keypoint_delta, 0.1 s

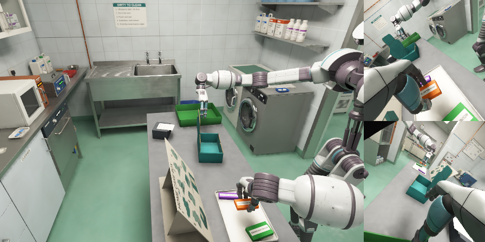R 162 697 1351, 0 99 -15, -4 -15 -99, 119, tips 22 -14 152, 30 129 154, 6 130 155. L 286 747 606, -1 100 2, 12 2 -99, 41, tips 21 -26 153, 30 -87 155, 6 -88 155. Base. Camera 843, 0 50 87, 100 -1 0

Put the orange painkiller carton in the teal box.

R500501500t500500500i500500500m500500500 L490468530502500514504501484t501491498i500506499m500503499 B500500500
